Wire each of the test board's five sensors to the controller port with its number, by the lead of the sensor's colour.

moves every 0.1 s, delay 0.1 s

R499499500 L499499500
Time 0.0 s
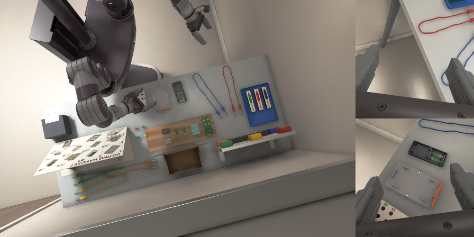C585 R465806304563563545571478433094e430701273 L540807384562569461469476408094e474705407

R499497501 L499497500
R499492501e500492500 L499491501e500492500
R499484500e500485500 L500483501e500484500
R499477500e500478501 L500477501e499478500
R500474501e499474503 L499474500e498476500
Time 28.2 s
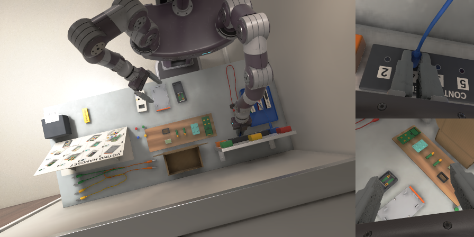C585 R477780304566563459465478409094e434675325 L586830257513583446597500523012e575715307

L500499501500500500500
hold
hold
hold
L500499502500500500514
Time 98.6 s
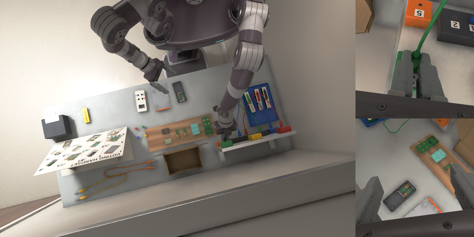C585 R494780315568563462469478408094e450674334 L559801250513584447597500523012e559693317

hold
hold
L501499502500500500500
hold
hold
hold
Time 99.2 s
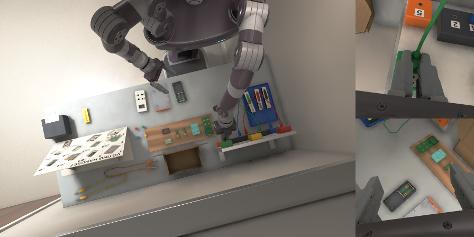C585 R494780315568563462469478408094e450675334 L559801250513583446597500523012e559693317

L501499502
hold
hold
hold
L501499502500500500514
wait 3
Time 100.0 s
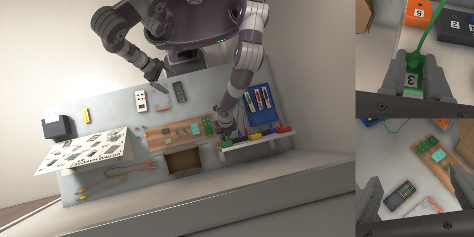C585 R494780315568563462469478408094e450675334 L559801250513583446597500523026e559693317

L501496503500501500500
L502483512499504500500
L504471520499508500500
L508472521499513500500
L513480518498516500500
L515484516498518500500
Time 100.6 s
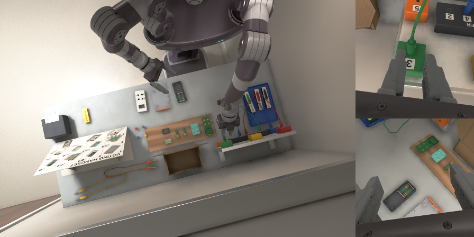C585 R494780315568563462469478408094e450675334 L561791257505582444600500509026e565683325

L516485515499518500500
L516487515499518500500
L515487515499518500500
L517485515499520500500
L523483517498525501500
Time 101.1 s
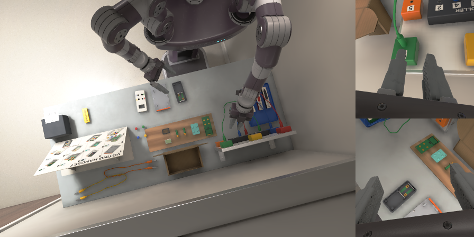C585 R494780315568563462469478408094e450675334 L570784265486581443597500476026e578675331

L529482519497529501500
L532482521498531502500
L532482521498531502500
L532482521498531502500
L527485517499525501500
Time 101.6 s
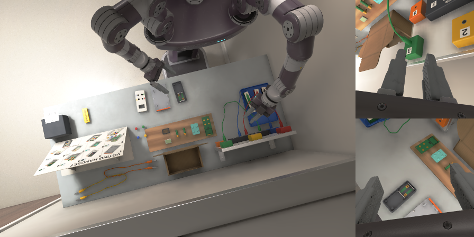C585 R494780315568563462469478408094e450675334 L584775273459578453576500434026e594671334

L515492510500514500500
hold
hold
hold
hold
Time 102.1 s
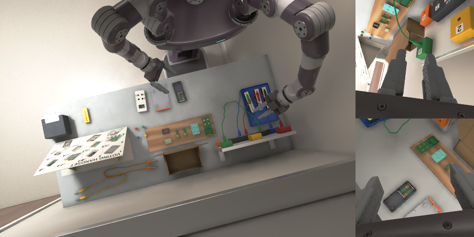C585 R494780315568563462469478408094e450675334 L591771277448577463558500419026e601672336

hold
L500499501
L499499502
hold
hold
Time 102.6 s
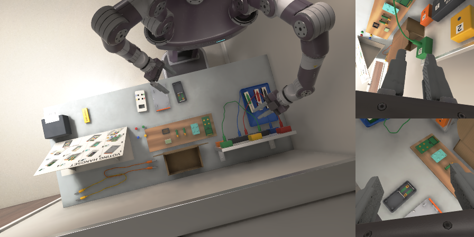C585 R494780315567563462469478408094e450675334 L591771277448577463558500419026e601672336

L500499501
hold
B502497498
B505491494
B509483489
L497499499500500500500 B513475485
